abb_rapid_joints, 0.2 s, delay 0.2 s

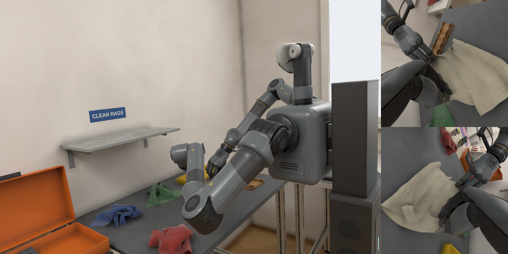R joints 109 60 -131 114 -37 3 99, 500 -32 83, 42 -2 -91, -3 100 -4, 0, tips 18 44 121, 25 58 125, 6 55 124, -13 51 121. L joints 15 50 -21 129 67 -68 -52, 505 132 83, 42 -2 -91, 5 100 0, 0, tips 13 -41 124, 24 -49 124, 6 -52 125, -13 -48 121. Torso joints 609. Base. Camera -297 927 502, 69 -71 -13, -72 -69 -8
T_ROB_R: MoveAbsJ [109.2,59.9,-131.4,113.5,-37.3,2.9,98.9], vmax, fine, tool0;
T_ROB_R: g_MoveTo 0.0;
T_ROB_R: Set_thumb [17.7,44.4,120.9];
T_ROB_R: Set_index [24.5,58.4,124.8];
T_ROB_R: Set_middle [5.6,54.8,123.8];
T_ROB_R: Set_ring [-12.9,50.9,121.2];
T_ROB_L: MoveAbsJ [14.8,50.1,-21.4,128.8,67.4,-68.3,-51.7], vmax, fine, tool0;
T_ROB_L: g_MoveTo 0.0;
T_ROB_L: Set_thumb [13.2,-41.2,123.7];
T_ROB_L: Set_index [23.7,-49.4,124.4];
T_ROB_L: Set_middle [5.6,-52.5,124.9];
T_ROB_L: Set_ring [-12.6,-47.6,121.4];
Set_torso [608.7];
Set_base [0.0,0.0,0.0];

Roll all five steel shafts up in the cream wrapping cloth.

T_ROB_R: MoveAbsJ [116.6,58.8,-138.1,119.1,-38.7,-5.4,100.4], vmax, fine, tool0;
T_ROB_R: Set_thumb [20.7,65.8,110.0];
T_ROB_R: Set_index [22.5,39.5,116.8];
T_ROB_R: Set_middle [5.6,46.9,119.8];
T_ROB_R: Set_ring [-13.1,51.7,121.2];
T_ROB_L: MoveAbsJ [10.8,51.5,-19.8,134.3,63.2,-65.5,-51.7], vmax, fine, tool0;
T_ROB_L: Set_thumb [21.1,-73.6,106.9];
T_ROB_L: Set_index [21.8,-31.2,115.1];
T_ROB_L: Set_middle [5.6,-41.4,119.5];
T_ROB_L: Set_ring [-12.1,-47.6,121.4];
